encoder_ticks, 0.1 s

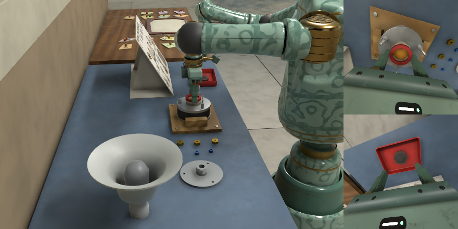R joints 57 41 -37 86 108 -136 55, 536 -340 125, 0 0 -100, -35 94 0, 75. L joints 98 16 -109 94 113 -84 128, 463 37 102, 0 -1 -100, -43 90 -1, 58. Torso joints 311. Base. Camera 86 1215 688, 32 -82 -47, -93 -36 -1
2693,2519,1624,3021,3275,500,2679,75,3168,2229,812,3119,3338,1090,3505,58,311,0,0,2048

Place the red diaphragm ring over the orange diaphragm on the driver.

2694,2518,1624,3021,3275,500,2679,75,3158,2227,809,3114,3326,1097,3503,54,311,0,0,2048
